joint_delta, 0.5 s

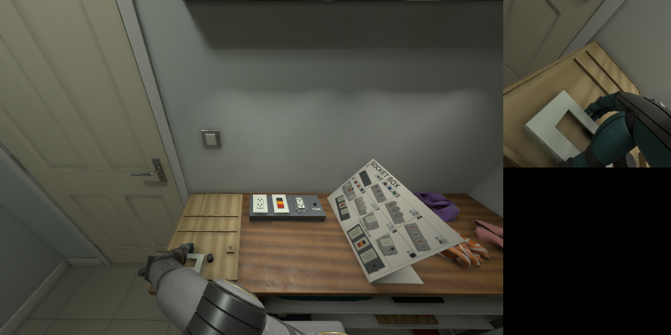R joints -85 41 -26 94 -29 39 92, 352 404 22, -1 0 -100, 100 -7 -1, 70, tips 13 -5 104, 20 78 105, 6 77 105. Torso joints 536. Base. Camera 27 160 677, 82 0 -57, 0 -100 0

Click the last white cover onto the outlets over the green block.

R509414484517503567467481t500522502i500490501m499491499 B500500500
